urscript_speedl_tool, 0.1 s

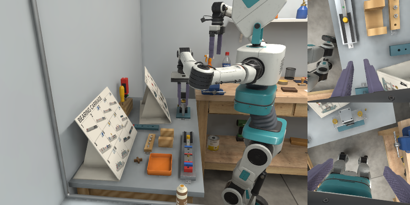R 364 236 1473, 0 100 0, 52 0 85, 128. L 150 451 1219, 0 100 -1, -99 0 13, 26. Base. Camera 623, -1 34 94, 100 2 0

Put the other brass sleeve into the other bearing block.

speedl(in_tool([0.000, 0.000, 0.000, 0.00, 0.00, 0.00]), a=5) # right
rq_move(0) # right
speedl(in_tool([-0.236, 0.022, -0.054, 0.00, 0.00, 0.00]), a=5) # left
rq_move(203) # left
set_base([0.000, 0.000, 0.00])
